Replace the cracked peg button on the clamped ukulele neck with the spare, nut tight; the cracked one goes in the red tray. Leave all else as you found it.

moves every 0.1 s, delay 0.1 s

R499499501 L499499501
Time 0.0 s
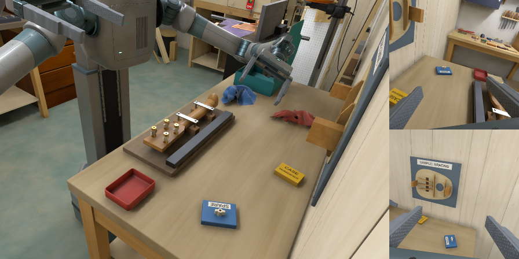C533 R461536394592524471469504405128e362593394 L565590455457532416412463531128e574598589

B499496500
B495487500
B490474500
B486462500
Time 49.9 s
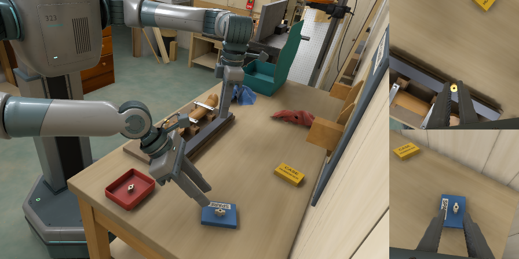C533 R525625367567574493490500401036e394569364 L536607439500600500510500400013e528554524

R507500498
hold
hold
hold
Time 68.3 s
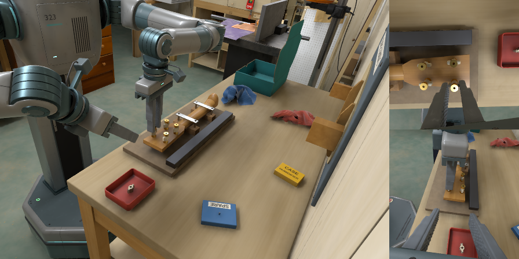C533 R468601395538570561585500447060e358567354 L482619429500600500477500403022e521562504

L499499501500428500500
L500499501500431500500
L500499502500450500500
hold
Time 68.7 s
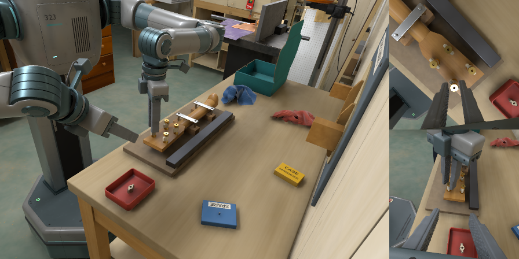C533 R468601395538570561585500447060e358567354 L482619429500600500554500416022e521562504

L500499502500490500500
L500499501500497500478
hold
hold
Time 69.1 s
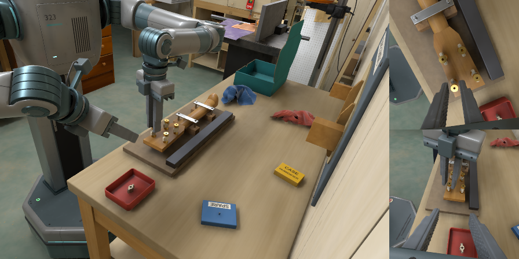C533 R468601395538570561585500447060e358567354 L482619429500600500566500425013e521562504

hold
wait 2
L499499502500523500500
L499499502500546500500
L499499502500564500500
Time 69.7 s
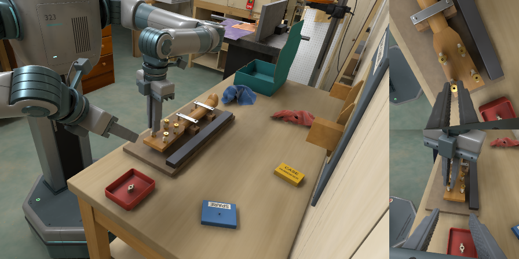C533 R468601395538570561585500447060e358567354 L482619429500600500557500418013e521562504

L499499502500570500500
L499499502500572500500
L499499502500572500500
L499499502500572500500
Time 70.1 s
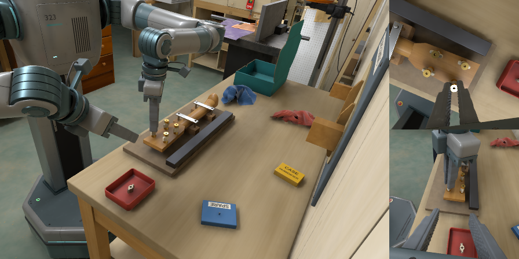C533 R468601395538570561585500447060e358567354 L482619429500600500492500400013e521562504

L499499502500572500500
L499499502500572501500
L499499502500572501500
L499499502500572500500
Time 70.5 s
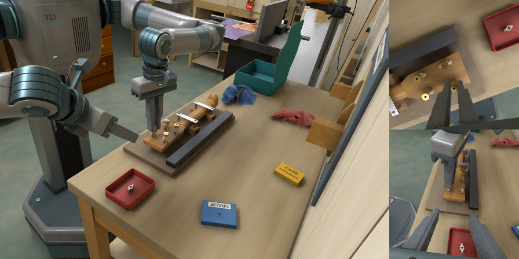C533 R468601395538570561585500447060e358567354 L482619429500600500416500446013e521561504

L499499502500572500500
L499499502500572500500
L499499502500572500500
L499499502500572500500
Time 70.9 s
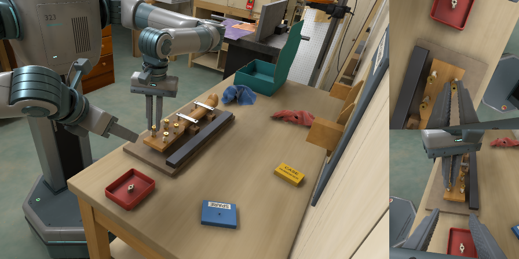C533 R468601395538570561585500447060e358567354 L482619429500600500403500525013e521561504

L499499502500572500500
L499499502500572500500
L499499502500572500500
L499499502500573500500
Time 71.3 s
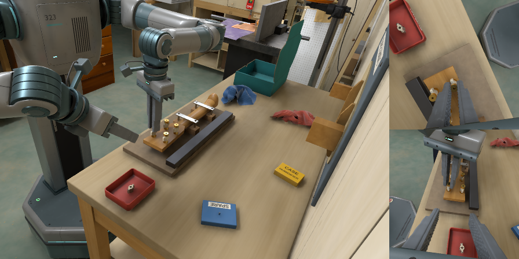C533 R468601395538570561585500447060e358567354 L482619429500600500444500583013e521561504

L499499502500573500500
L499499502500572500500
L499499502500572500500
L499499502500572500500
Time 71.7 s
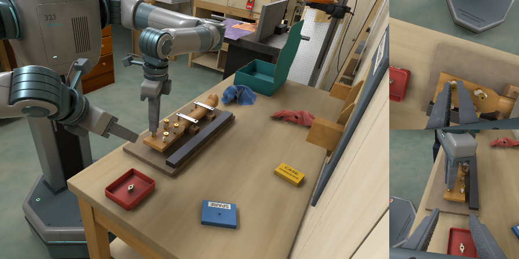C533 R468601395538570561585500447060e358567354 L482619429500600500533500595013e521561504

L499499502500572500500
L499499502500572500500
L499499502500572500500
L499499502500572500500
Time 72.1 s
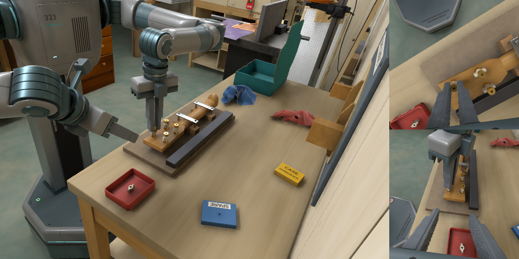C533 R468601395538570561585500447060e358567354 L482619429500600500587500550013e521561504

L499499502500569500510
L499499502500550500509
hold
hold
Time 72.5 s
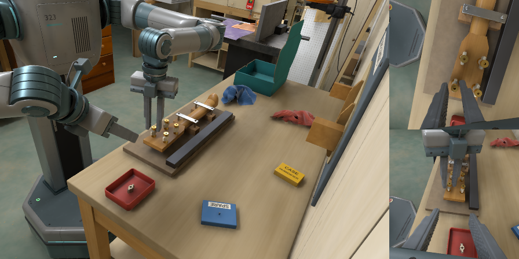C533 R468600395538570561585500447060e358567354 L482619429500600500596500472022e521560504

L500499501499499500500
L500499501499478500500
L500499501500455500500
L500499501500438500500
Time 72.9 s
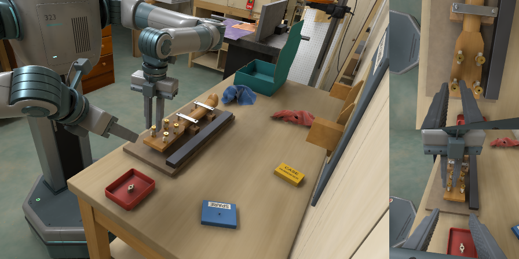C533 R468601395538570561585500447060e358567354 L482619429500600500596500473022e521560504

L500499501500431500500e500499500
L500499501500429500500
L500499502500428500500
L499499502500428500500
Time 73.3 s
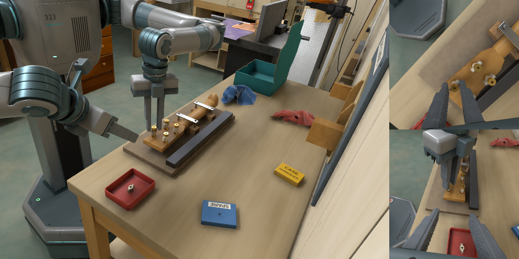C533 R468600395538570561585500447060e358567354 L482619429500600500589500545022e521560504

L499499502500428500500
L499499501500428500500
L500499501500428500500
L500499501500428500500
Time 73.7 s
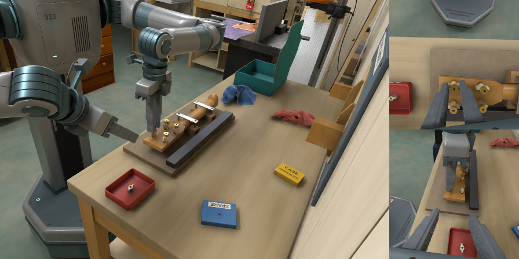C533 R468601395538570561585500447060e358567354 L482619429500600500528500596022e521560504

L500499502499428500500
L500499502499428500500
L500499502499428500500e501499502
L500499501500428500500
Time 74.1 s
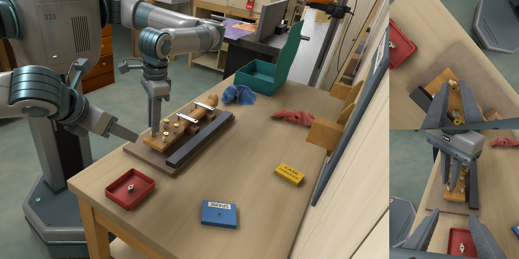C533 R468601395538570561585500447060e358567354 L482619429500600500449500586022e521561504

L500499501500428500500
L499499501500428500500
L499499502500428500500
L499499502500428500500
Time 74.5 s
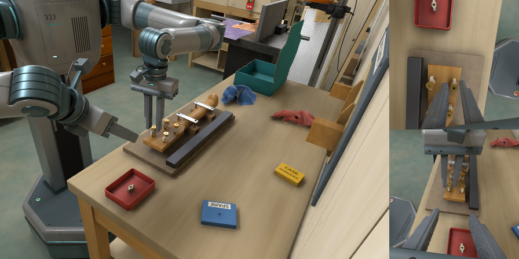C533 R468601395538570561585500447060e358567354 L482619429500600500402500521022e521561504

L500499502500428500500
L500499501500428500500
L500499501500428500500
L500499501500428500500
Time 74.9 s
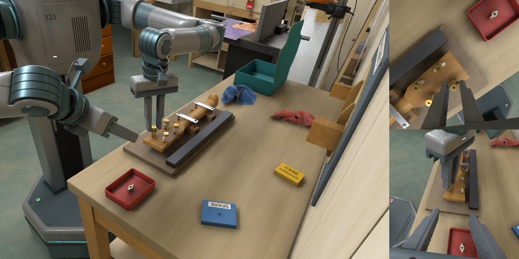C533 R468600395538570561585500447060e358567354 L482619429500600500418500443022e521561504

L500499501500428500500
L500499502500428500500
L499499502500428500500
L499500502500428500500
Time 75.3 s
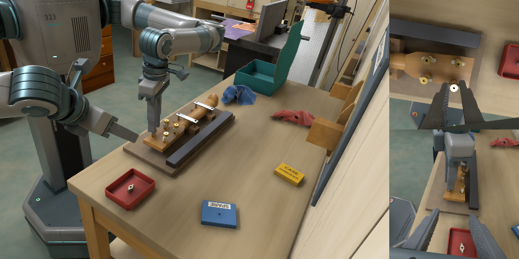C533 R468601395538570561585500447060e358567354 L482619429500600500497500400022e521562504

L499500501500431500500
L500499501500450500500
L500499501
hold
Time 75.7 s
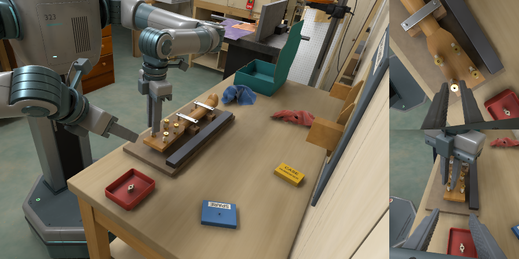C533 R468601395538570561585500447060e358567354 L482619429500600500562500422022e521563504

L500499502500497500478
hold
hold
hold
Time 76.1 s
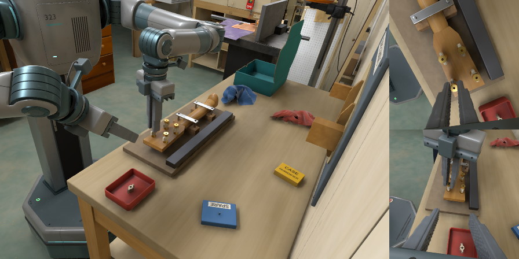C533 R468601395538570561585500447060e358567354 L482619429500600500566500425013e521563504

hold
hold
L499499502500523500500
L499499502500546500500
L499499502500564500500
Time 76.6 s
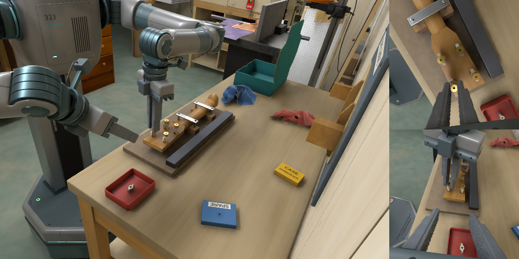C533 R468601395538570561585500447060e358567354 L482619429500600500550500413013e521563504

L499499502500570500500
L499499502500572500500
L500499502500572500500
L500499502500572500500
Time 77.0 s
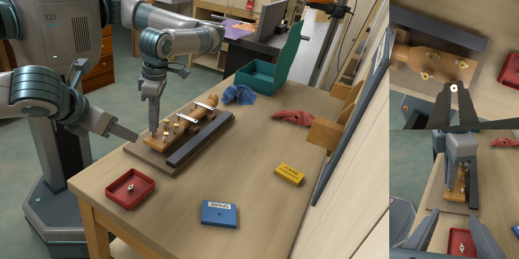C533 R468601395538570561585500447060e358567354 L482619429500600500472500404013e521562504

L500499501500572500500
L499499501500572500500
L499499501499572500500
L499499501499572500500
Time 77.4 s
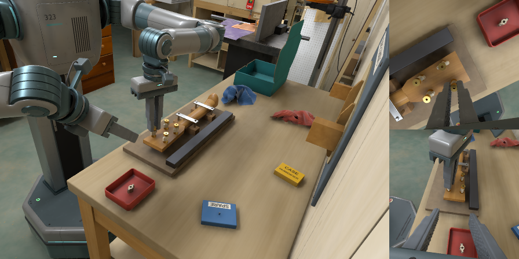C533 R468600395538570561585500447060e358567354 L482619429500600500416500447013e521562504

L499499501499572500500
L499499501500572500500
L499499501500572500500
L499499501500572500500
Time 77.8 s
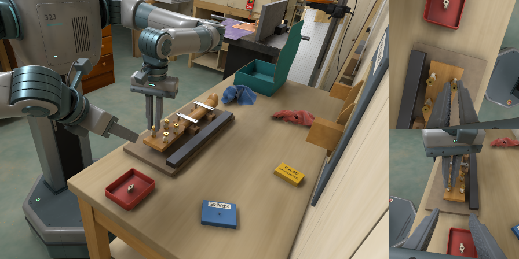C533 R468601395538570561585500447060e358567354 L482619429500600500406500535013e521561504

L499499501500572500500
L499499501500572500500
L499499501500572500500
L499499501500572501500
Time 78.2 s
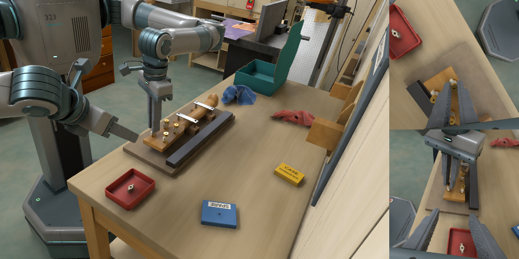C533 R468601395538570561585500447060e358567354 L482619429500600500453500588013e521561504

L499499501500572501500
L499499502500572500500
L499499502500572500500
L499498502500572500500
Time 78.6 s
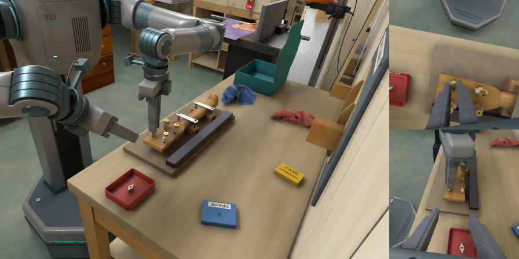C533 R468601395538570561585500447060e358567354 L482619429500600500542500591013e521561504

L499498502500572500500
L499498502500572500500
L499498502500572500500
L499498502500572500500
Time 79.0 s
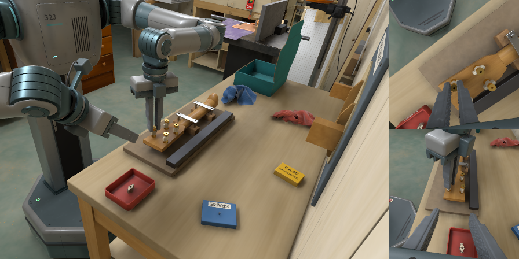C533 R468601395538570561585500447060e358567354 L482619429500600500591500541013e521560504

L499498502500569500510
L499498502500550500509
hold
L500500501500510500500
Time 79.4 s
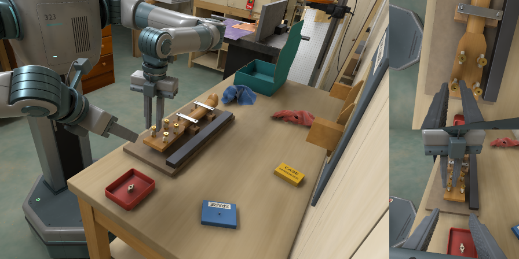C533 R468600395538570561585500447060e358567354 L482619429500600500595500470022e521560504

L500500501500499500500
L500500501500478500500
L500499501500455500500
L500499501500438500500
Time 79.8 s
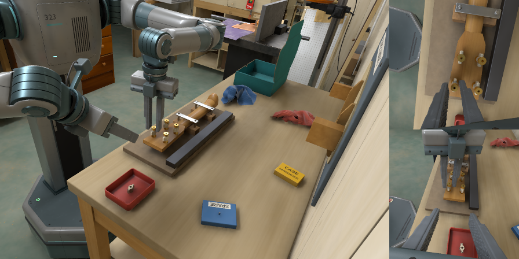C533 R468601395538570561585500447060e358567354 L482619429500600500599500487022e521560504

L500499502500431500500
L500499502500429500500e500500500
L500499502500428500500
L500499501500428500500
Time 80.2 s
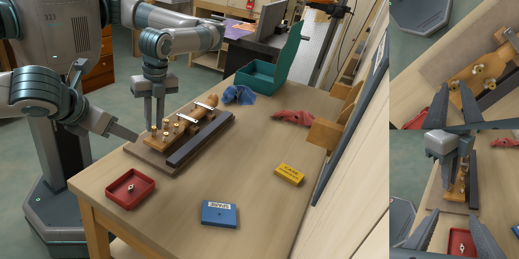C533 R468600395538570561585500447060e358567354 L482619429500600500578500562022e521560504

L499499501500428500500
L499499501500428500500
L500499502500428500500
L500499502500428500500
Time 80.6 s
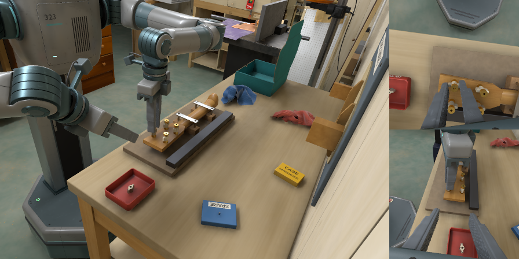C533 R468601395538570561585500447060e358567354 L482619429500600500508500600022e521561504

L500499502500428500500
L500499501499428500500e500500500
L499499501499428500500
L500499501500428500500
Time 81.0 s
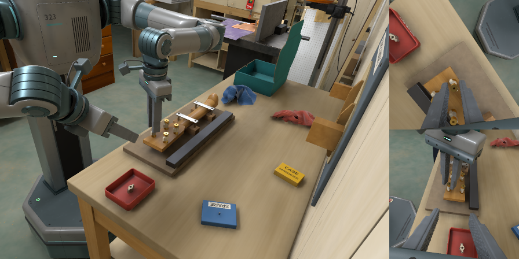C533 R468601395538570561585500447060e358567354 L482619429500600500440500580022e521561504

L500499502500428500500
L500499502500427500500
L499499502500428500500
L499499501500428500500
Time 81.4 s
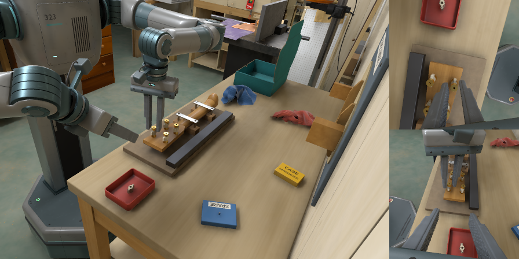C533 R468601395538570561585500447060e358567354 L482619429500600500401500510022e521561504

L499499501500428500500
L500499501500428500500
L500499501500428500500
L500499502500428500500e500499500
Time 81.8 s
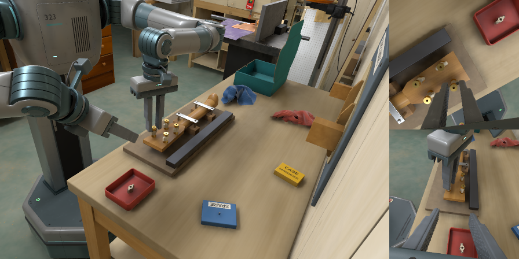C533 R468601395538570561585500447060e358567354 L482619429500600500432500427022e521562504

L500499502500428500500
L500499502500428500500
L499499501500428500500
L499500501500428500500
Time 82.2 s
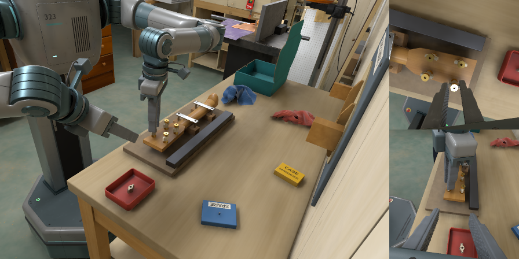C533 R468601395538570561585500447060e358567354 L482619429500600500507500400022e521561504

L499499501500432500500
L500499502500451500500
L500499502500472500500
hold
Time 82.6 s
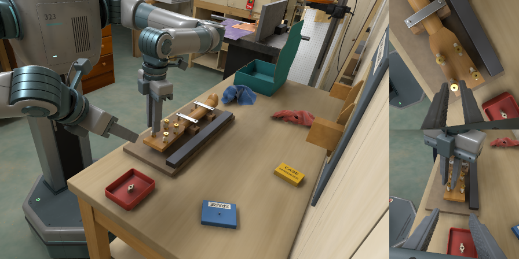C533 R468601395538570561585500447060e358567354 L482619429500600500562500421022e521562504

L500499501500497500478
L500499501
hold
hold
hold
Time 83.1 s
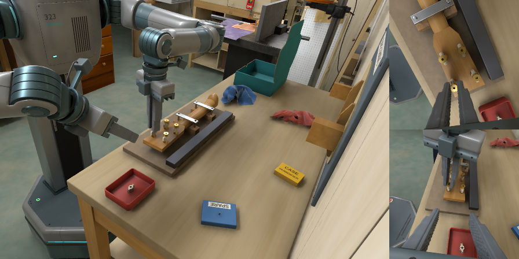C533 R468601395538570561585500447060e358567354 L482619429500600500566500425013e521562504

hold
L499499502500523500500
L499499502500546500500
L499499501500564500500
L499499501500570500500
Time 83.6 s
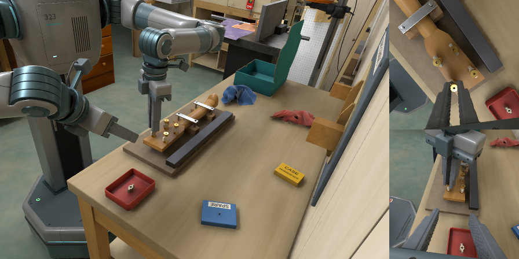C533 R468601395538570561585500447060e358567354 L482619429500600500532500405013e521562504

L499499501500571500500
L499499501500572500500
L499499501500572500500
L499499501500572500500
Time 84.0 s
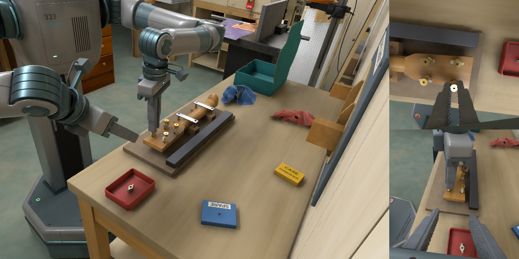C533 R468601395538570561585500447060e358567354 L482619429500600500453500412013e521561504

L499499501499572500500
L499499501499572500500
L499499501499572500500
L499499501500572500500
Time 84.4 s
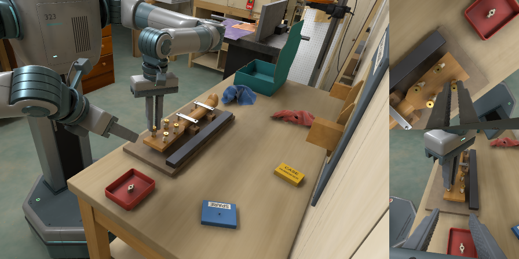C533 R468601395538570561585500447060e358567354 L482619429500600500403500474013e521561504

L499499501500572500500
L499499501500572500500
L499499501500572500500
L499499501500572500500
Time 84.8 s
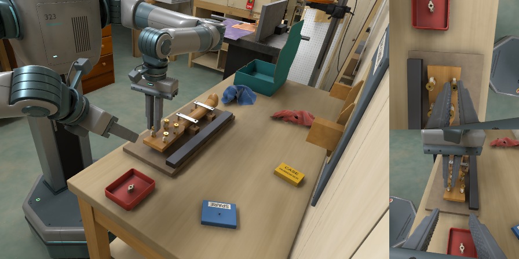C533 R468601395538570561585500447060e358567354 L482619429500600500410500544013e521561504

L499499501500572500500
L499499501500572500500
L499499501500572501500
L499499501500572500500
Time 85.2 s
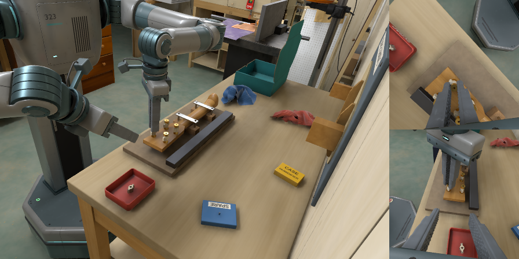C533 R468601395538570561585500447060e358567354 L482619429500600500472500596013e521560504

L499499501500572500500
L499499501500572500500
L499499501500572500500
L499499501500572500500
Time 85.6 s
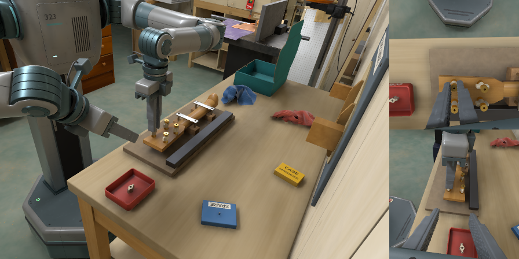C533 R468601395538570561585500447060e358567354 L482619429500600500559500580013e521560504

L499499501500572500500
L499499502500573500500
L499499502500573500500
L499499502500569500510
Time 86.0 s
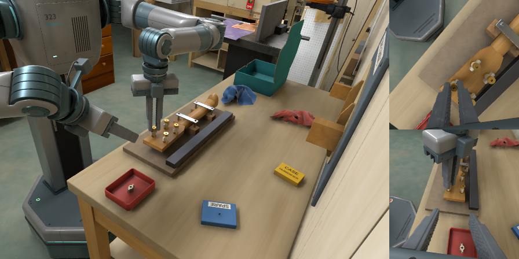C533 R468601395538570561585500447060e358567354 L482619429500600500599500511013e521560504

L499499502500549500509
L500499501500527500500
hold
L500499501500499500500
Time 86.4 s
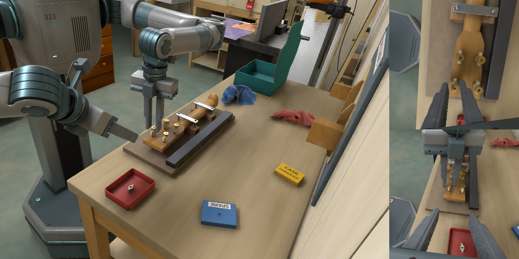C533 R468600395538570561585500447060e358567354 L482619429500600500595500468022e521560504

L500499501500477500500
L500499502500455500500
L500499502500438500500
L500499502500431500500
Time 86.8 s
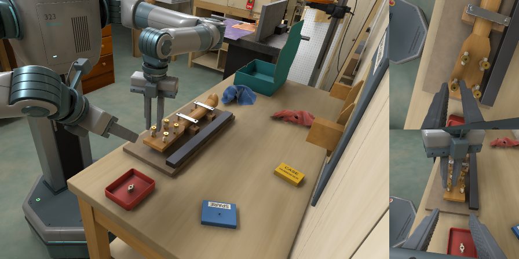C533 R468601395538570561585500447060e358567354 L482619429500600500600500506022e521560504

L500499501500429500500
L500499501500428500500
L499499501500428500500
L499499502500428500500
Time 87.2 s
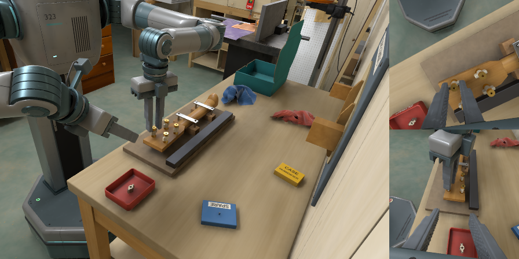C533 R468601395538570561585500447060e358567354 L482619429500600500571500570022e521560504

L499499502500428500500
L500499502500428500500e500500500
L500500501500428500500
L500500501500428500500
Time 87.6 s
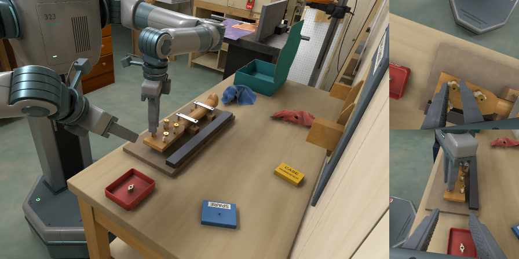C533 R468600395538570561585500447060e358567354 L482619429500600500497500600022e521561504

L500500501500428500500
L500499502500428500500
L500499502500428500500
L500499502500428500500
